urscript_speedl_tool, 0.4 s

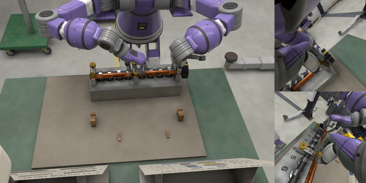R 4 844 839, 0 100 0, 100 0 8, 20, tips 15 28 125, 24 63 126, 7 63 126, -10 40 66. L 191 843 859, 1 100 0, -9 0 -100, 16, tips 15 -28 124, 24 -57 125, 7 -61 125, -11 -43 56. Base. Camera 1001, 1 76 65, 100 -1 0

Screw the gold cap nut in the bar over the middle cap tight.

speedl(in_tool([0.000, -0.001, 0.000, 0.00, 0.00, 0.00]), a=5) # right
rq_move(250) # right
set_thumb([0.005, 0.057, -0.019]) # right
set_index([-0.004, -0.029, -0.009]) # right
set_middle([-0.001, -0.024, -0.013]) # right
set_ring([0.000, 0.000, -0.010]) # right
speedl(in_tool([0.000, 0.000, 0.000, 0.00, 0.00, 0.00]), a=5) # left
rq_move(252) # left
set_thumb([0.000, 0.000, 0.000]) # left
set_index([0.000, 0.000, 0.000]) # left
set_middle([0.000, 0.000, 0.000]) # left
set_ring([0.000, 0.000, 0.000]) # left
set_base([0.000, 0.000, 0.000])
